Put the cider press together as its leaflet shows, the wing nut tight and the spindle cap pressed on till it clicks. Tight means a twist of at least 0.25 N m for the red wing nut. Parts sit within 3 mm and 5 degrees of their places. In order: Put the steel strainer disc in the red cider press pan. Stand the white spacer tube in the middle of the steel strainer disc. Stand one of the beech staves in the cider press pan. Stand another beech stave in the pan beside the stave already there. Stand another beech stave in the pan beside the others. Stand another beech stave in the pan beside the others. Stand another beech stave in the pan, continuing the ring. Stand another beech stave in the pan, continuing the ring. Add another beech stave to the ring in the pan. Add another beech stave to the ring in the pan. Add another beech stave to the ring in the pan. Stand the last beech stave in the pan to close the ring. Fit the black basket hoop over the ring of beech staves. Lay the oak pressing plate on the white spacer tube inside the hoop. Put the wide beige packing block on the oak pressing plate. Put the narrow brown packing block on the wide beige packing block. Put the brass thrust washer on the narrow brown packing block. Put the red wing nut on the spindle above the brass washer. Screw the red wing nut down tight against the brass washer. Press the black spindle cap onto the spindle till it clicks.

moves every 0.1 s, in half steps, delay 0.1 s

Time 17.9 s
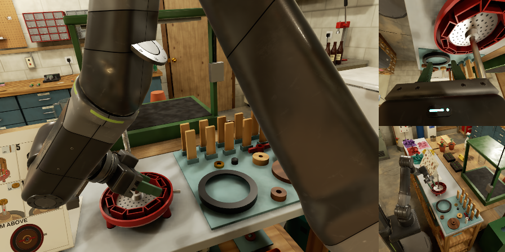C523 R476584362554573542439500579046e497475306

R608498573
R608498576
R605498576500500500500
R604498578
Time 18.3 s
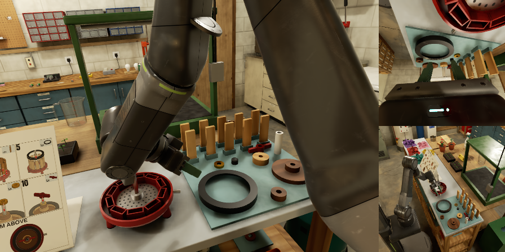C523 R499584378554573541439500579046e508470315

R606498579
R607498578
R605498576
R604498578
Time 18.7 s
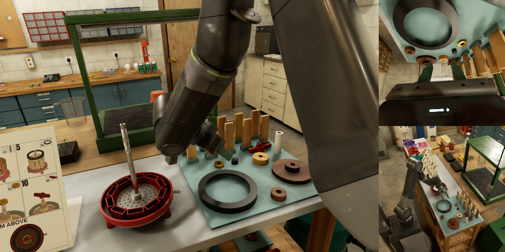C523 R522584395554573541439500579046e520468325

R606498579
R606498579
R606498579
R604498578
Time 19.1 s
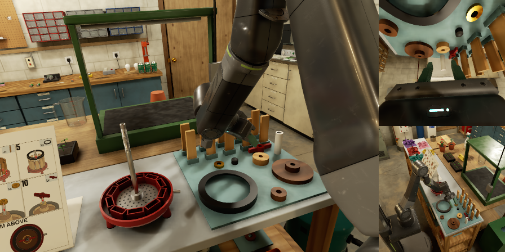C523 R545584412554574541439500579046e531468336

R604498575
R599498574
R586496565
R569496552
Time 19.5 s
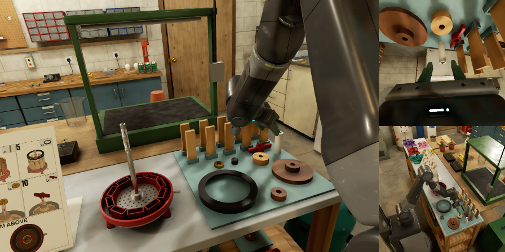C523 R566584428554574541439500579046e543471346

R553496540
R540498530
R522498517
hold
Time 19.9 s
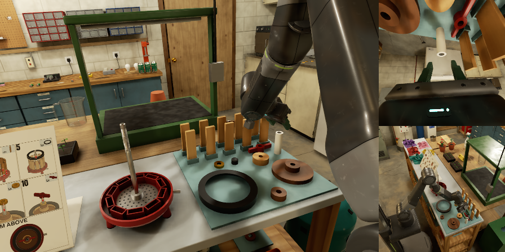C523 R577584436554573541439500579046e549474351

hold
hold
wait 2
R498498499
R497498498
